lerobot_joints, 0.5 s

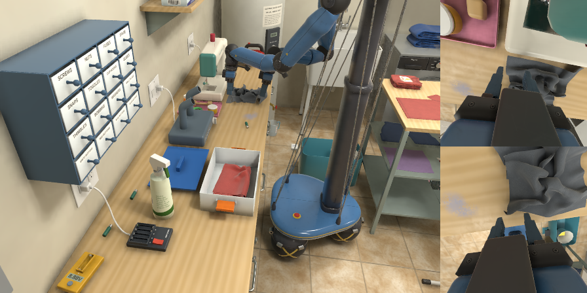R joints -33 -14 117 -6 -94 31, 346 -72 71, 19 0 -98, 2 -100 0, 44. L joints -33 28 65 -1 -92 34, 527 -68 69, 3 1 -100, 2 -100 -1, 44. Torso joints 830. Base. Camera 252 1697 884, 15 -82 -55, -98 -18 0
{"right_j1.pos": -32.7, "right_j2.pos": -14.1, "right_j3.pos": 117.4, "right_j4.pos": -5.9, "right_j5.pos": -93.8, "right_j6.pos": 30.7, "right_grip.pos": 47, "left_j1.pos": -32.9, "left_j2.pos": 28.4, "left_j3.pos": 64.6, "left_j4.pos": -1.3, "left_j5.pos": -91.7, "left_j6.pos": 34.0, "left_grip.pos": 47, "t1.pos": 829.7, "forward.pos": 0.0, "left.pos": 0.0, "turn_left.pos": 0.0}

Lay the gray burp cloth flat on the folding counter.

{"right_j1.pos": -31.9, "right_j2.pos": -12.2, "right_j3.pos": 105.9, "right_j4.pos": -5.1, "right_j5.pos": -85.1, "right_j6.pos": 31.4, "right_grip.pos": 47, "left_j1.pos": -32.4, "left_j2.pos": 30.9, "left_j3.pos": 50.3, "left_j4.pos": -0.7, "left_j5.pos": -80.2, "left_j6.pos": 33.2, "left_grip.pos": 47, "t1.pos": 829.7, "forward.pos": 0.0, "left.pos": 0.0, "turn_left.pos": 0.0}
